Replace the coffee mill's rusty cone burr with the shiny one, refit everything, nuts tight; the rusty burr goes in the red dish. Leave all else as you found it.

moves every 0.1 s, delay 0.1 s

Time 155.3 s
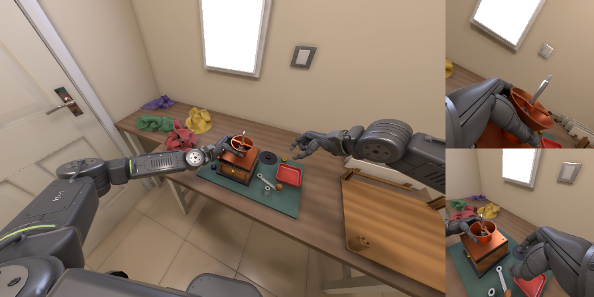C545 R558586334448585504507500600015t513520604i513560606m505536562r491534555l482533550e627554249 L519603360597523498495515401072t512507604i517412605m503432606r490431602l476411585e411579305

L499456499t501481502i500508502m501507498
L499448499i500506502m501510498
L499443499m501510497l499498499
L498442499t503486502e497448505
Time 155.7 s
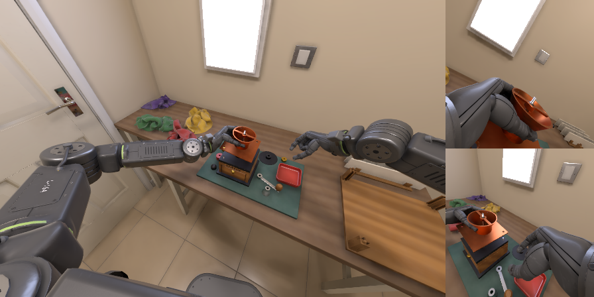C545 R558586334448585504507500600015t513520604i513560606m505536562r491534555l482533550e627554249 L519588361597523499495515401064t511501605i517417606m503431606r490427602l477413586e409564308

Re500499502 L490450502l499499500e494452500
L479461506i500503501l500502501e488463493
L464476512e480484486
R497500500 L454488517t501486501m501510498l500502501e473506481
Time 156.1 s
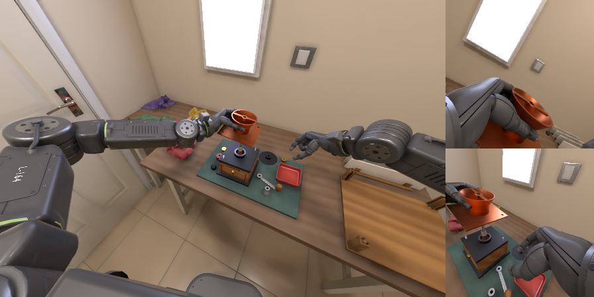C545 R558586334448585504507500600015t513520604i513560606m505536562r491534555l482533550e627554249 L515572362597523499495515401065t513501606i517417606m503431605r490427602l477413586e405551306

R490502505500500499500 L447495520i501505501l499502501
R480504512500501498500 L445499521
R470508520499502498500 L443499521t500485502l498501501
R464510525499503497500 L443500521
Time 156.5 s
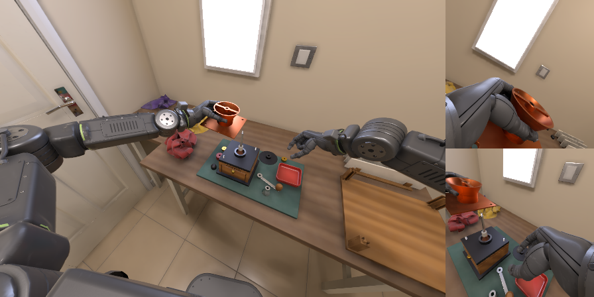C545 R555587336449586504507500600015t513520604i513560606m505536562r491534555l482533550e624555256 L497570369597523498495515401064t512503605i517419607m503433606r490427602l477418589e396559298

R458512529500504497500 L444500520t501482502i500502500m500507498
R456512530500504496500 L448499519
R456512529500504497500 L454498517t503483502l500499499
R460510527500504497500 L460497514
